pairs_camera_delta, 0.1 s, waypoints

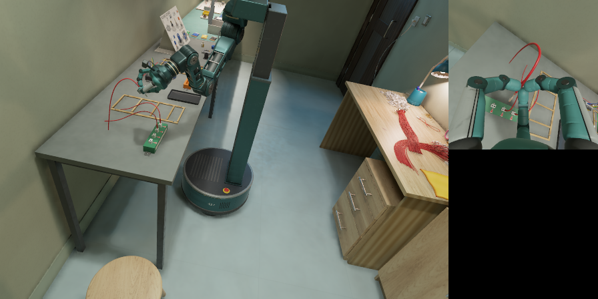R -347 -251 1107, -85 32 41, 11 -65 75, 5, tips 0 -13 136, 9 5 135, -7 4 136. Base. Camera 1620, 16 -77 -62

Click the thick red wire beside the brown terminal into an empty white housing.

position x=-5 y=+23 z=+18 rotation rx=+0.1 ry=-0.1 rz=+0.1 grip=-5 thumb thumb_x=+0 thumb_y=+2 thumb_z=-1 index index_x=-2 index_y=-1 index_z=-2 middle middle_x=+3 middle_y=-2 middle_z=-2 | base forward=+0 left=+0 turn_left=+0.0
